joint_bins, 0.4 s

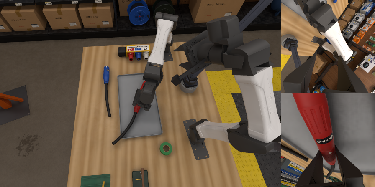R joints 63 29 91 40 106 -5, 299 59 875, 39 16 -91, -85 44 -29, 34. L joints 73 -24 74 83 86 -82, 159 82 1228, 14 -73 -67, 34 -60 72, 56. Camera 378 457 1700, -10 -47 -87, -98 19 1

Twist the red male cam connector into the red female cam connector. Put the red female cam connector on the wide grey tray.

128 128 128 127 130 128 167 128 128 128 128 128 128 191
